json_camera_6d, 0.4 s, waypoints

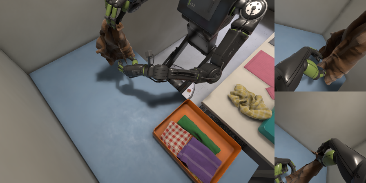R -88 -271 605, -28 66 69, -60 44 -67, 0, tips 16 45 121, 23 59 125, 6 59 125, -10 43 56, -22 42 51. L -63 -165 803, -36 -61 71, 89 -46 6, 38, tips 15 -20 124, 23 -73 125, 6 -73 125, -10 -40 66, -22 -39 60. Base. Camera 830, 5 -46 -88
{"right": {"position": [-0.088, -0.271, 0.605], "rotation": [0.751, 0.603, -0.269, -0.596, 0.444, -0.669], "gripper": 0.000, "thumb": [0.016, 0.045, 0.121], "index": [0.023, 0.059, 0.125], "middle": [0.006, 0.059, 0.125], "ring": [-0.010, 0.043, 0.056], "little": [-0.022, 0.042, 0.051]}, "left": {"position": [-0.063, -0.165, 0.803], "rotation": [-0.293, -0.647, -0.704, 0.886, -0.461, 0.055], "gripper": 0.038, "thumb": [0.015, -0.020, 0.124], "index": [0.023, -0.073, 0.125], "middle": [0.006, -0.073, 0.125], "ring": [-0.010, -0.040, 0.066], "little": [-0.022, -0.039, 0.060]}, "base": [0.000, 0.000, 0.000]}

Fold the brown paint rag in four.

{"right": {"position": [-0.088, -0.270, 0.604], "rotation": [0.753, 0.601, -0.268, -0.597, 0.453, -0.662], "gripper": 0.000, "thumb": [0.018, 0.060, 0.114], "index": [0.022, 0.049, 0.121], "middle": [0.005, 0.048, 0.119], "ring": [-0.010, 0.043, 0.056], "little": [-0.021, 0.041, 0.051]}, "left": {"position": [-0.063, -0.165, 0.802], "rotation": [-0.284, -0.653, -0.702, 0.886, -0.458, 0.068], "gripper": 0.028, "thumb": [0.015, -0.030, 0.123], "index": [0.023, -0.068, 0.125], "middle": [0.006, -0.069, 0.124], "ring": [-0.010, -0.040, 0.065], "little": [-0.021, -0.039, 0.059]}, "base": [0.001, 0.000, 0.000]}
